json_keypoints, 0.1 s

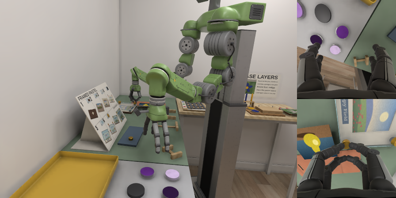R 413 -490 54, -2 -6 -100, 94 -33 0, 9, tips 18 -12 145, 18 14 145, -18 5 142, -18 -5 142. L 410 395 139, 0 0 -100, 17 -98 0, 126, tips 18 74 147, 18 -74 147, -18 -74 147, -18 74 147. Base. Camera 549 1036 478, -16 -95 -26, -99 15 4
{"right": {"points": [415.0, -482.8, 173.7, 398.8, -485.3, 54.0, 426.2, -494.9, 54.0], "thumb": [17.5, -11.5, 144.7], "index": [18.4, 13.5, 145.1], "middle": [-18.4, 5.0, 141.8], "ring": [-18.4, -5.1, 141.6]}, "left": {"points": [409.9, 395.0, 258.6, 422.9, 323.1, 138.6, 397.6, 466.9, 138.6], "thumb": [18.4, 74.0, 146.6], "index": [18.4, -74.1, 146.5], "middle": [-18.4, -74.1, 146.5], "ring": [-18.4, 74.1, 146.5]}, "base": [0.0, 0.0, 0.000]}

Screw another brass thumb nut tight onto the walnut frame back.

{"right": {"points": [411.3, -479.9, 164.6, 397.8, -480.7, 44.9, 413.1, -493.7, 45.0], "thumb": [18.6, 9.5, 133.8], "index": [18.4, -19.5, 126.1], "middle": [-18.4, -16.9, 128.8], "ring": [-18.4, 15.9, 128.7]}, "left": {"points": [411.0, 393.4, 258.8, 423.9, 321.7, 138.6, 398.6, 465.6, 139.0]}}
